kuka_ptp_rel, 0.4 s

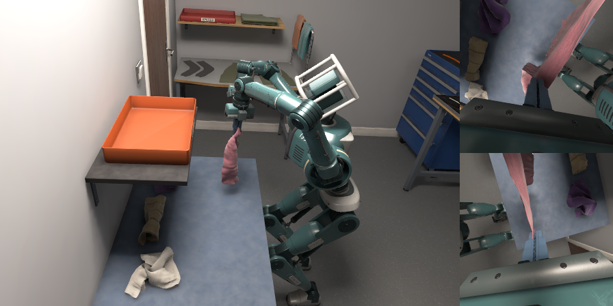R joints 131 47 -96 105 -53 84 -27, 399 -129 317, 14 35 -93, 99 -5 13, 2. L joints 153 14 -124 89 -34 84 158, 406 53 325, 8 0 -100, -96 -26 -8, 2. Torso joints 254. Base. Camera 494 1252 1028, -5 -83 -56, -100 2 6

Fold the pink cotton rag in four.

R: GRIP(0.0)
L: GRIP(0.5)
